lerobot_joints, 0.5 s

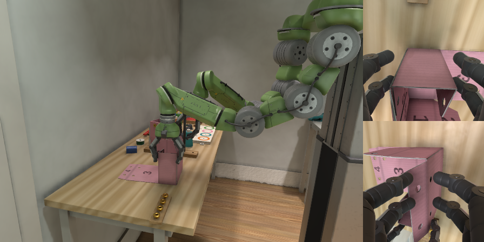R joints -26 -1 44 82 41 -135 -107, 534 -16 177, 34 0 -94, -94 0 -34, 24, tips 19 -20 147, 18 20 147, -18 20 146, -18 -19 147. L joints -9 19 30 61 56 -142 -114, 581 123 116, 0 0 -100, 100 2 0, 72, tips 18 44 146, 18 -44 147, -18 -45 146, -18 45 146. Torso joints 780. Base. Camera 403 958 487, 14 -96 -25, -99 -15 2
{"right_j1.pos": -26.5, "right_j2.pos": -1.3, "right_j3.pos": 44.0, "right_j4.pos": 81.6, "right_j5.pos": 40.9, "right_j6.pos": -134.7, "right_j7.pos": -107.1, "right_grip.pos": 19, "right_thumb_x.pos": 18.5, "right_thumb_y.pos": -19.8, "right_thumb_z.pos": 146.7, "right_index_x.pos": 18.4, "right_index_y.pos": 20.0, "right_index_z.pos": 146.6, "right_middle_x.pos": -18.4, "right_middle_y.pos": 19.7, "right_middle_z.pos": 146.2, "right_ring_x.pos": -18.4, "right_ring_y.pos": -19.1, "right_ring_z.pos": 146.5, "left_j1.pos": -8.5, "left_j2.pos": 19.1, "left_j3.pos": 30.0, "left_j4.pos": 61.0, "left_j5.pos": 55.8, "left_j6.pos": -142.4, "left_j7.pos": -114.3, "left_grip.pos": 57, "left_thumb_x.pos": 18.1, "left_thumb_y.pos": 43.9, "left_thumb_z.pos": 146.4, "left_index_x.pos": 18.4, "left_index_y.pos": -44.1, "left_index_z.pos": 146.7, "left_middle_x.pos": -18.4, "left_middle_y.pos": -44.6, "left_middle_z.pos": 146.3, "left_ring_x.pos": -18.4, "left_ring_y.pos": 44.9, "left_ring_z.pos": 146.4, "t1.pos": 780.2, "forward.pos": 0.0, "left.pos": 0.0, "turn_left.pos": 0.0}

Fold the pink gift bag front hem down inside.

{"right_j1.pos": -25.3, "right_j2.pos": 2.1, "right_j3.pos": 39.6, "right_j4.pos": 79.3, "right_j5.pos": 37.7, "right_j6.pos": -128.8, "right_j7.pos": -111.8, "right_grip.pos": 19, "right_thumb_x.pos": 18.5, "right_thumb_y.pos": -19.8, "right_thumb_z.pos": 146.8, "right_index_x.pos": 18.4, "right_index_y.pos": 19.9, "right_index_z.pos": 146.6, "right_middle_x.pos": -18.4, "right_middle_y.pos": 20.4, "right_middle_z.pos": 146.2, "right_ring_x.pos": -18.4, "right_ring_y.pos": -20.6, "right_ring_z.pos": 146.4, "left_j1.pos": -8.5, "left_j2.pos": 19.2, "left_j3.pos": 29.8, "left_j4.pos": 61.0, "left_j5.pos": 55.6, "left_j6.pos": -142.2, "left_j7.pos": -114.5, "left_grip.pos": 57, "left_thumb_x.pos": 18.1, "left_thumb_y.pos": 44.1, "left_thumb_z.pos": 146.4, "left_index_x.pos": 18.4, "left_index_y.pos": -44.3, "left_index_z.pos": 146.6, "left_middle_x.pos": -18.4, "left_middle_y.pos": -31.9, "left_middle_z.pos": 145.6, "left_ring_x.pos": -18.4, "left_ring_y.pos": 31.0, "left_ring_z.pos": 146.4, "t1.pos": 779.9, "forward.pos": 0.1, "left.pos": 0.1, "turn_left.pos": 0.0}
